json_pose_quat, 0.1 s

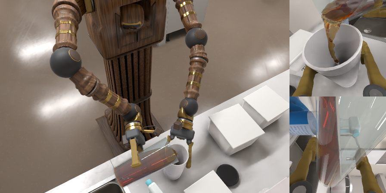R 666 -267 186, 94 -33 -6, -4 -30 95, 82. L 681 -132 115, 63 -68 -38, -73 -68 1, 84. Camera 922 -396 915, -54 31 -78, 49 87 0
{"right": {"position": [0.666, -0.267, 0.186], "rotation": [0.493, 0.649, 0.330, 0.476], "gripper": 0.082}, "left": {"position": [0.681, -0.132, 0.115], "rotation": [0.224, 0.762, -0.330, 0.510], "gripper": 0.084}}

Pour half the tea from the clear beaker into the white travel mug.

{"right": {"position": [0.665, -0.266, 0.189], "rotation": [0.505, 0.640, 0.340, 0.469], "gripper": 0.055}, "left": {"position": [0.680, -0.131, 0.114], "rotation": [0.224, 0.763, -0.330, 0.509], "gripper": 0.055}}
